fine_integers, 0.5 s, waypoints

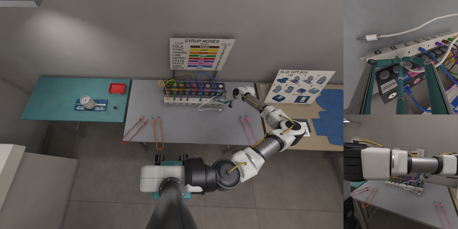R 604 -369 88, 28 45 -85, 54 66 52, 8, tips 0 -7 198, 10 5 199, -12 6 199. Base. Head 0 68. Camera 33 -12 1169, 37 1 -93, 0 -100 -1
60405,-36922,8765,9537,27526,8108,813,0,-700,19815,966,490,19941,-1214,603,19889,0,0,0,11,11862

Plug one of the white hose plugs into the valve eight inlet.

60423,-37054,8082,9546,27535,8103,1237,0,100,19515,-2134,-311,18441,1686,-396,18589,6,-1,1,18,11862
